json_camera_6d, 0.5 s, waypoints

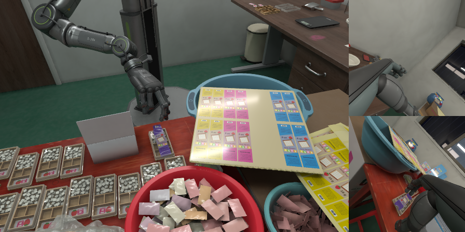R -72 -10 861, 4 94 33, 70 21 -68, 84, tips 18 5 148, 28 106 149, 8 107 149, -12 48 79, -25 46 71. L 654 -694 1213, -5 72 -70, -98 9 16, 114, tips 18 13 147, 25 -124 148, 5 -124 149, -15 -125 145, -33 -123 122. Camera 601, -6 -78 -63
{"right": {"position": [-0.072, -0.010, 0.861], "rotation": [0.713, -0.260, 0.652, 0.700, 0.209, -0.683], "gripper": 0.084, "thumb": [0.018, 0.005, 0.148], "index": [0.028, 0.106, 0.149], "middle": [0.008, 0.107, 0.149], "ring": [-0.012, 0.048, 0.079], "little": [-0.025, 0.046, 0.071]}, "left": {"position": [0.654, -0.694, 1.213], "rotation": [-0.178, -0.693, -0.699, -0.983, 0.086, 0.165], "gripper": 0.114, "thumb": [0.018, 0.013, 0.147], "index": [0.025, -0.124, 0.148], "middle": [0.005, -0.124, 0.149], "ring": [-0.015, -0.125, 0.145], "little": [-0.033, -0.123, 0.122]}}

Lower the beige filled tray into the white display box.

{"right": {"position": [-0.073, -0.016, 0.861], "rotation": [0.407, -0.228, 0.885, 0.911, 0.028, -0.412], "gripper": 0.084, "thumb": [0.018, 0.005, 0.148], "index": [0.028, 0.107, 0.149], "middle": [0.008, 0.107, 0.149], "ring": [-0.012, 0.048, 0.079], "little": [-0.025, 0.047, 0.070]}, "left": {"position": [0.655, -0.693, 1.213], "rotation": [-0.178, -0.693, -0.698, -0.982, 0.087, 0.165], "gripper": 0.114, "thumb": [0.018, 0.013, 0.147], "index": [0.025, -0.124, 0.148], "middle": [0.005, -0.124, 0.149], "ring": [-0.015, -0.125, 0.145], "little": [-0.033, -0.123, 0.122]}}
